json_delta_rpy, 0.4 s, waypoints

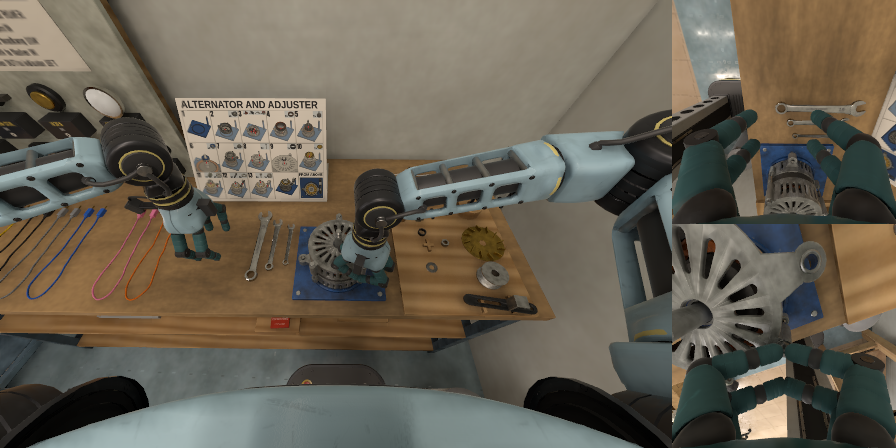R 328 -51 109, -8 3 -100, -39 -92 0, 0, tips 19 -8 109, 19 8 108, -19 5 107, -19 -5 107. L 379 260 164, 1 0 -100, 100 0 1, 55, tips 19 35 132, 19 -36 131, -19 -35 131, -19 35 131. Base. Head 0 54. Camera 126 1 578, 58 0 -81, 0 -100 0

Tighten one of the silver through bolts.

{"right": {"position": {"x": 1.3, "y": 2.5, "z": -1.4}, "rotation": {"roll": 0.1, "pitch": 0.0, "yaw": -9.0}, "thumb": {"thumb_x": 0.0, "thumb_y": 14.0, "thumb_z": -13.0}, "index": {"index_x": 0.0, "index_y": -21.0, "index_z": -21.0}, "middle": {"middle_x": 0.0, "middle_y": -17.0, "middle_z": -17.0}, "ring": {"ring_x": 0.0, "ring_y": 16.9, "ring_z": -17.0}}, "left": {"thumb": {"thumb_x": 0.0, "thumb_y": 0.6, "thumb_z": -0.1}, "index": {"index_x": 0.0, "index_y": 0.1, "index_z": 0.1}, "middle": {"middle_x": 0.0, "middle_y": 0.1, "middle_z": 0.3}, "ring": {"ring_x": 0.0, "ring_y": -0.3, "ring_z": 0.1}}, "base": {"forward": -0.1, "left": 0.1, "turn_left": 0.0}, "head": {"pan": -0.1, "tilt": 0.0}}
